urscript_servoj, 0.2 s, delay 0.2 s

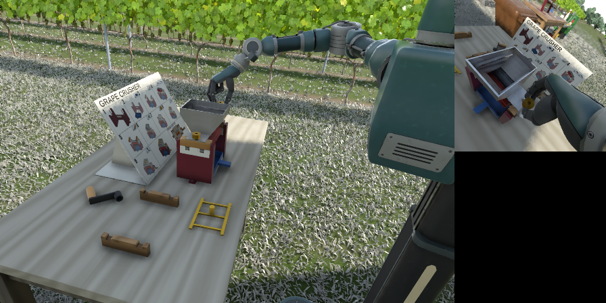R joints 103 58 -113 89 115 -42 -14, 598 -217 997, -9 14 -99, 81 58 1, 20, tips 15 28 124, 24 63 125, 7 64 125, -10 43 55, -22 42 51. Torso joints 717. Base. Camera 145 640 1325, 38 -79 -48, -88 -47 8
servoj([1.7938, 1.0206, -1.9750, 1.5517, 2.0056, -0.7393, -0.2402])
rq_move(201)
set_thumb([0.015, 0.028, 0.124])
set_index([0.024, 0.063, 0.125])
set_middle([0.007, 0.064, 0.125])
set_ring([-0.010, 0.043, 0.055])
set_little([-0.022, 0.042, 0.051])
set_torso([0.717])
set_base([0.000, 0.000, 0.0000])

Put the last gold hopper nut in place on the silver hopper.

servoj([1.7529, 0.9329, -1.9749, 1.4773, 2.0179, -0.6983, -0.2393])
rq_move(240)
set_thumb([0.016, 0.041, 0.120])
set_index([0.022, 0.057, 0.123])
set_middle([0.006, 0.057, 0.123])
set_ring([-0.010, 0.043, 0.056])
